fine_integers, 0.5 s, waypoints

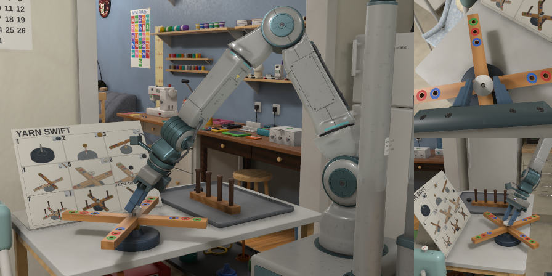R 497 312 942, 44 31 -84, 59 -81 0, 38. Camera -580 978 1310, 75 -64 -15, -64 -76 1
49700,31186,94223,-27223,-8811,-7956,3810

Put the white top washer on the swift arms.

49652,31202,93037,-27227,-8806,-7960,2812
